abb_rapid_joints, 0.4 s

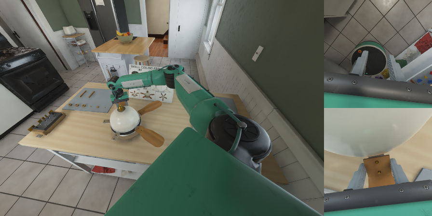R joints 83 36 -98 70 -92 77 -119, 713 -282 103, 0 0 -100, 45 89 0, 51. L joints 95 121 -80 131 97 -102 -99, 247 556 298, 0 0 -100, 94 -35 0, 42. Torso joints 742. Base. Head -47 45. Camera 110 -58 675, 48 -52 -71, -73 -68 0
T_ROB_R: MoveAbsJ [82.9,36.4,-97.7,70.5,-91.6,76.6,-118.7], vmax, fine, tool0;
T_ROB_R: g_MoveTo 50.8;
T_ROB_L: MoveAbsJ [94.9,120.6,-80.5,131.2,96.9,-101.8,-99.3], vmax, fine, tool0;
T_ROB_L: g_MoveTo 41.9;
Set_torso [741.7];
Set_base [0.0,0.0,0.0];
Set_head [-47.0,45.0];

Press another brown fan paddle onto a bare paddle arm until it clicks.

T_ROB_R: MoveAbsJ [83.2,36.4,-97.6,70.4,-91.5,76.9,-118.8], vmax, fine, tool0;
T_ROB_R: g_MoveTo 64.8;
T_ROB_L: MoveAbsJ [94.9,120.6,-80.6,131.2,96.8,-101.7,-99.3], vmax, fine, tool0;
Set_base [0.1,0.0,0.0];
